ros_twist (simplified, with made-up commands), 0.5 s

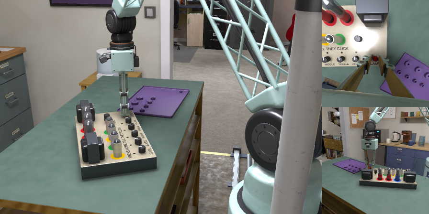R 701 -292 78, 0 0 -100, 60 -80 0, 29. Base. Camera -98 750 595, 48 -80 -37, -86 -52 -1

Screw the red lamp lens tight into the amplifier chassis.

twist: {linear: {x: -0.001, y: 0.000, z: 0.000}, angular: {x: 0.00, y: 0.00, z: 0.01}}
gripper: {position: 0.017}
cmd_vel: {linear: {x: 0.000, y: 0.000}, angular: {z: 0.000}}
